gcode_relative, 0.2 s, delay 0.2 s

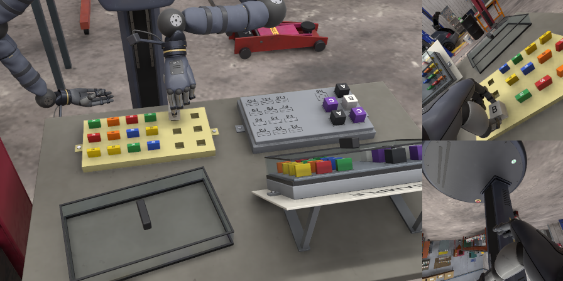R 60 -171 604, 5 98 20, -58 19 -80, 96, tips 15 -12 123, 21 106 124, 4 106 125, -13 107 122, -28 104 102. L 554 49 916, 4 0 -100, -100 2 -4, 12, tips 14 -28 124, 18 -66 126, 6 -43 71, -10 -40 63, -21 -40 57. Base. Camera 1436 -36 1666, -70 15 -70, 20 98 0

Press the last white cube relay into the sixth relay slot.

T2 G91 G1 X1.3 Y25.0 Z29.2 A0.0 B0.0 C0.0 S0.0
T2 M100 (thumb) 1.4 -0.5 -0.4
T2 M100 (middle) 0.0 0.0 -1.0
T2 M100 (ring) 0.1 0.0 -1.7
T2 M100 (little) -0.1 -0.1 -1.0
